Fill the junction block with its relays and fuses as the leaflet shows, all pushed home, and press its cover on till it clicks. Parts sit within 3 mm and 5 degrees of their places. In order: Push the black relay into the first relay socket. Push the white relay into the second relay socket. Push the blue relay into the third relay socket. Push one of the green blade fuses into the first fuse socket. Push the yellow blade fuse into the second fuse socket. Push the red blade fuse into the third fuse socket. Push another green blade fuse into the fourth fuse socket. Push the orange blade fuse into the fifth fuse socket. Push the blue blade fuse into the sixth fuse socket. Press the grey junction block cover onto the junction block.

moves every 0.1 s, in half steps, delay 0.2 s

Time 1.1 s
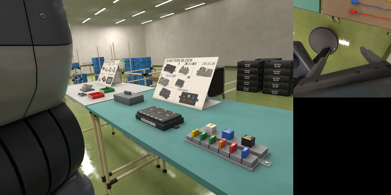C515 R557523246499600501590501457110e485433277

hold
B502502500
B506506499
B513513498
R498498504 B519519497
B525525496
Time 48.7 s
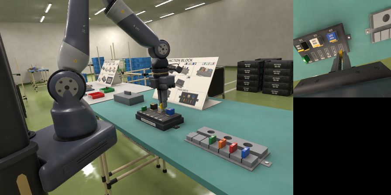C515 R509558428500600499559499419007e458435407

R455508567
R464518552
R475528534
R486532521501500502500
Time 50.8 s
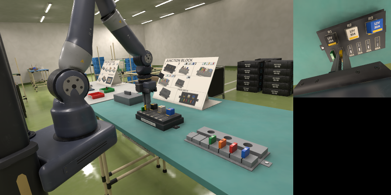C515 R495567448500600499559500419007e459438417

R500522497
R500530497
R499536498
R499536498
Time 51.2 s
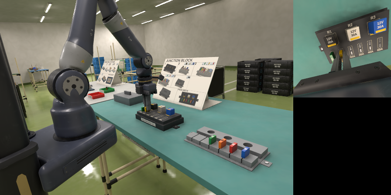C515 R495569448500600500559500419007e461439419

R499526498
R499512498
R500498497
R500496497
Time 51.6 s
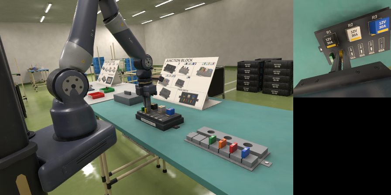C515 R495570448500600500559500419007e462439420

hold
hold
R499498498500500500510
R499500498500500500514
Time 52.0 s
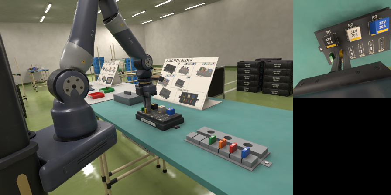C515 R495570448500600500559500419007e461439419

hold
hold
R500494500
R502484499
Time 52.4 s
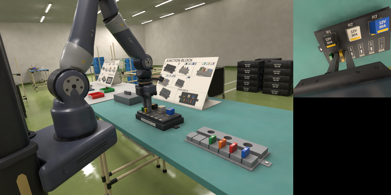C515 R495570448500600500559500419021e462439419

R502472496
R506462491
R514466479
R525478463
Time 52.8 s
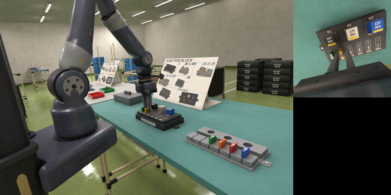C515 R496565447500600500559500419021e458437416

R539492443
R550498427
R557500416
R561500411
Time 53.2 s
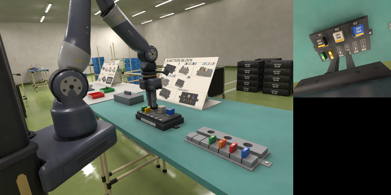C515 R503562438500600500559500419021e458436411

R564500409
R562500410
R562500410
R561500408497500500500
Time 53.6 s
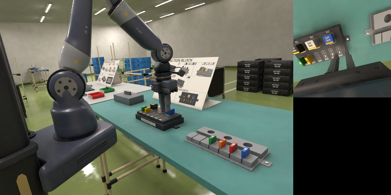C515 R516562419499600501559501419021e464437404

R563500407
R564500409
R564500409
R562500410
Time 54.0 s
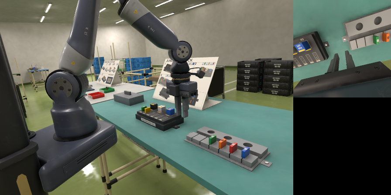C515 R530562399499600500559501419021e472440397

R564500409
R562500413
R557506416
R553514424
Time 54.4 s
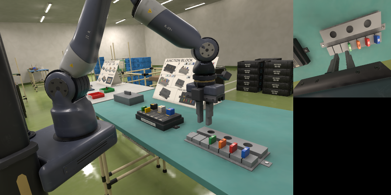C515 R545562379499600500559501419021e481445388

R542522440
R530528457
R516522475
R507512490
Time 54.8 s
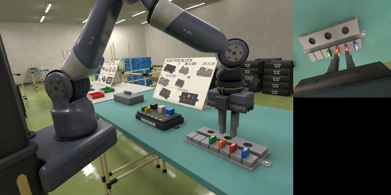C515 R555566364499600500559501419021e490453380

R503502498
R500500500
hold
hold
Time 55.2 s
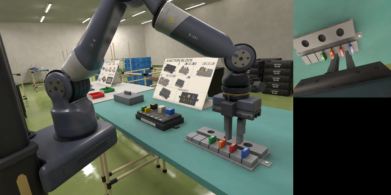C515 R557569361500600500559500419021e493456378

hold
hold
R497498502
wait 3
R498508501
R498518501
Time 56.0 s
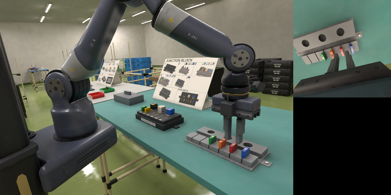C515 R557568362500600500559500419021e493456378

R498526501
R500528500500500500493
R500520500
R498512501
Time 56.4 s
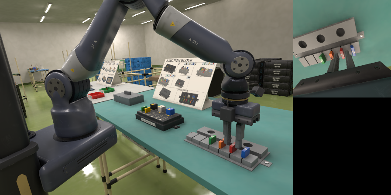C515 R557573362500600500559500419021e495458377

hold
hold
R500498500499500498486
hold
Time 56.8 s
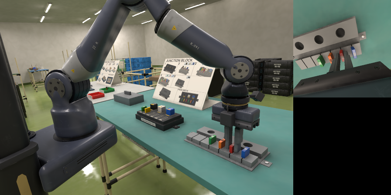C515 R557576362499600500559500419014e496459377

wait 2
R498498501
R498492501
R497480502
R494456505
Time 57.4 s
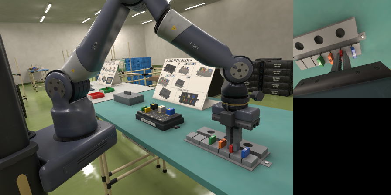C515 R557575362500600500559500419007e496459377

R491436512
R481432525
R470444540
R458464557
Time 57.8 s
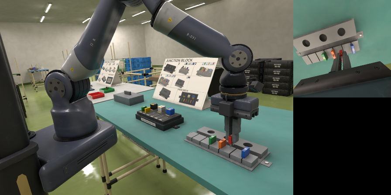C515 R556567363500600500559499419007e492454379

R447484573
R442496582
R438500587
R435500590
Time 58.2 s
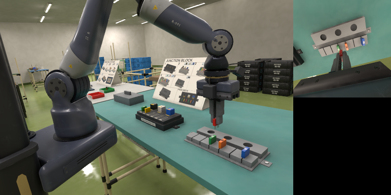C515 R548558375500600499559499419007e482446386

R436498591
R438498590
R435500590
R437500588
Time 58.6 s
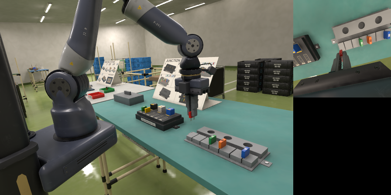C515 R534558394500600499559499419007e473440394

R438500590
R438500590
R437500588
R440500586504500502500
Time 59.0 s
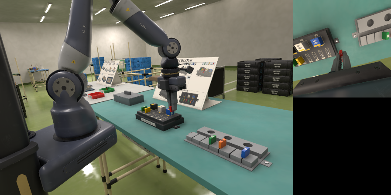C515 R520558414500600499559499419007e464436401

R444502582
R452508569501500502500
R461516557
R475526537
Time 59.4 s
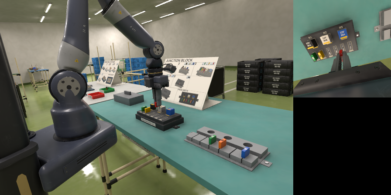C515 R506559433500600499559500419007e457435407

R486532521
R493524510
R498514504
hold
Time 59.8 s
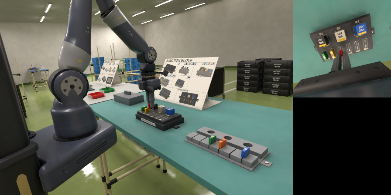C515 R500564442499600499559500419007e459436413

hold
hold
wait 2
R503500498
hold
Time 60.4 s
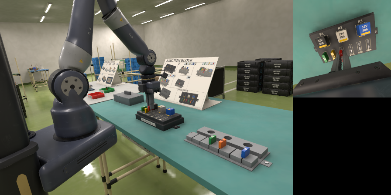C515 R499566442499600499559500419007e460437414

hold
hold
R499502498
R499506498
R499510498
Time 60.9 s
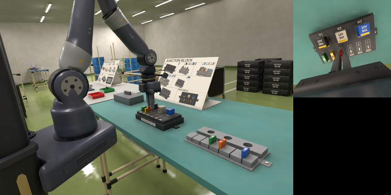C515 R500566442499600499559500419007e460437414

R499512498
R500516500
R499522498
R499532498
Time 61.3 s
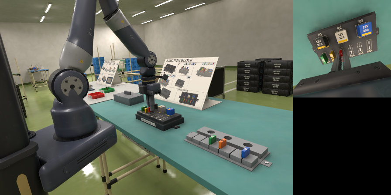C515 R500568442499600500559500419007e462438415

R499536498
R499536498
R499526498
R499512498
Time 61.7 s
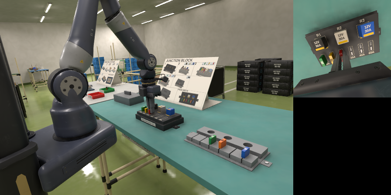C515 R500570442500600500559500419007e464439417

R499500498
R499496498
hold
hold
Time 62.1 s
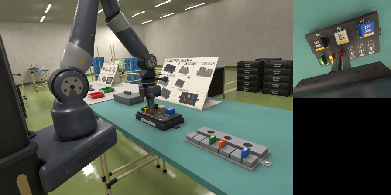C515 R500570442500600500559500419007e463439416

R499498498500500500510
R499498498500500500514
hold
hold
R500494500
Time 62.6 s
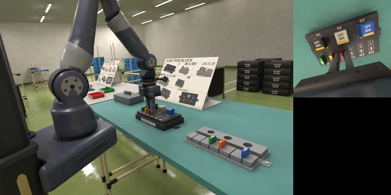C515 R499570442500600500559500419021e463439416

R500486500
R502474496
R506464491
R514468479
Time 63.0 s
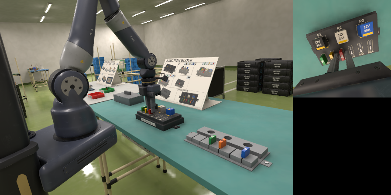C515 R500569442500600500559500419021e462438416

R525478463
R539490443
R550498427
R556500418
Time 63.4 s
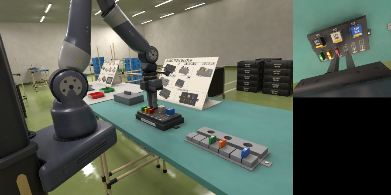C515 R503562437500600500559500419021e459436410

R561500411
R562500410
R564500409
R564500409
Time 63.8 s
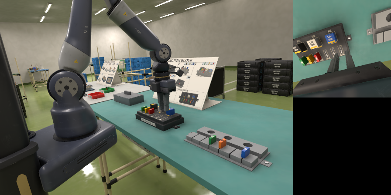C515 R515562420499600501559501419021e464437404

R564500409
R564500409
R561502411
R559506415
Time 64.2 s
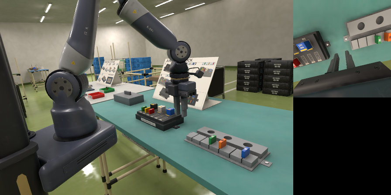C515 R529562400499600501559501419021e473440396

R555514423
R543524437
R530528457
R517520477
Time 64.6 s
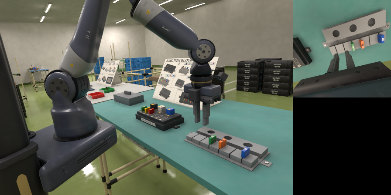C515 R542564382499600501559501419021e482446388

R507510490
R502504496499500498500
hold
hold
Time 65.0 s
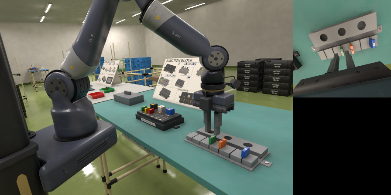C515 R547568375499600501559501419021e487450385

hold
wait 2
R497500502
hold
hold
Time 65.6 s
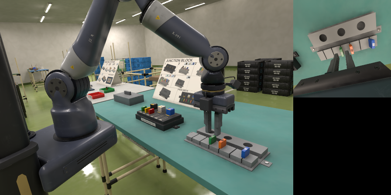C515 R547568375500600500559500419021e487450385

R498498501
hold
R498500501
R498508501
R500518500
R500526500
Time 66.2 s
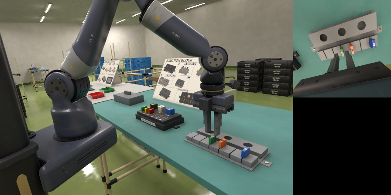C515 R547569375500600500559500419021e487450385

R500528500500500500493
R498520501
R498512501
hold
